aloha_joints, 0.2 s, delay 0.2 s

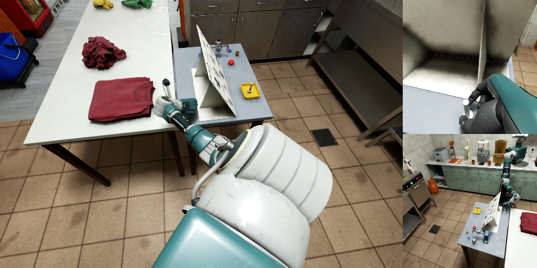R joints 17 22 7 65 -34 -85 144, 481 -554 40, 39 -49 -78, -78 -63 1, 11, tips 16 28 124, 15 65 125, 6 44 74, -10 41 66, -22 39 60. Torso joints 821. Base. Head -57 57. Camera 91 -64 729, 29 -45 -84, -84 -54 0
[0.302, 0.380, 0.117, 1.130, -0.586, -1.482, 2.514, 0.12, 0.016, 0.028, 0.124, 0.015, 0.065, 0.125, 0.006, 0.044, 0.074, -0.010, 0.041, 0.066, -0.022, 0.039, 0.060, 0.821, 0.000, 0.000, 0.000, -0.999, 0.998]

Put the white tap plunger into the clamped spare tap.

[0.302, 0.380, 0.117, 1.131, -0.586, -1.483, 2.514, 0.04, 0.014, 0.033, 0.124, 0.016, 0.058, 0.125, 0.006, 0.043, 0.074, -0.010, 0.041, 0.065, -0.021, 0.039, 0.060, 0.821, 0.000, 0.000, 0.000, -0.999, 0.997]
